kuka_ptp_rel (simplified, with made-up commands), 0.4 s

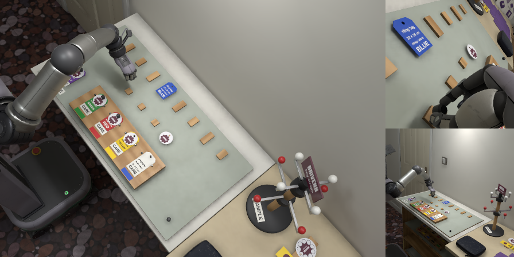R joints 129 0 26 82 123 77 -43, 533 -120 81, 1 0 -100, -1 -100 0, 5, tips 13 26 104, 13 50 105, 5 37 59, -8 35 53. Torso joints 706. Base. Camera 110 -797 1314, 35 25 -90, 76 -64 11

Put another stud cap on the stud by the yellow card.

PTP_REL {A1 10.33, A2 9.61, A3 -8.68, A4 18.54, A5 -7.19, A6 -8.17, A7 2.08}
GRIP(0.0)
